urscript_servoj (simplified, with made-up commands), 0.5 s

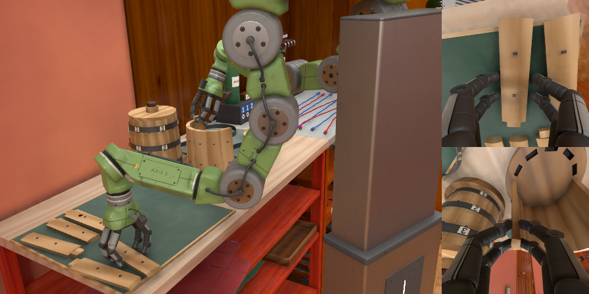R joints -7 35 33 39 72 -124 -123, 655 -11 221, 3 48 -88, -100 1 -3, 6, tips 19 -10 145, 18 12 146, -18 12 146, -18 -11 145. L joints 45 -14 26 92 49 -132 -74, 321 433 25, 0 -1 -100, -21 98 -1, 52, tips 18 34 146, 18 -34 147, -18 -33 146, -18 33 146. Torso joints 830. Base. Camera -606 755 643, 78 -53 -34, -57 -82 -5
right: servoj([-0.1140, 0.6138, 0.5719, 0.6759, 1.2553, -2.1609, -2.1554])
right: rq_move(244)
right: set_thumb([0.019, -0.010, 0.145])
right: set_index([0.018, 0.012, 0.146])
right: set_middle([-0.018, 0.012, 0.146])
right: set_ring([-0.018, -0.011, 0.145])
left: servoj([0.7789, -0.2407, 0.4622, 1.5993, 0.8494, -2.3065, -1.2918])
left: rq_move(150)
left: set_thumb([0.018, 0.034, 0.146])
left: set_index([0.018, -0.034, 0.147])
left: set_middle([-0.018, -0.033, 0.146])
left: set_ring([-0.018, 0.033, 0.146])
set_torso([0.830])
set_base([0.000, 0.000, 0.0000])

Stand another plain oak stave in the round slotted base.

right: servoj([-0.1137, 0.6211, 0.5213, 0.6736, 1.2198, -2.1085, -2.2051])
right: rq_move(255)
right: set_thumb([0.018, 0.012, 0.133])
right: set_index([0.018, -0.022, 0.125])
right: set_middle([-0.018, -0.022, 0.125])
right: set_ring([-0.018, 0.021, 0.127])
left: servoj([0.7752, -0.2352, 0.4541, 1.5941, 0.8388, -2.2927, -1.2978])
left: rq_move(149)
left: set_ring([-0.018, 0.034, 0.147])
set_base([0.000, 0.000, 0.0001])
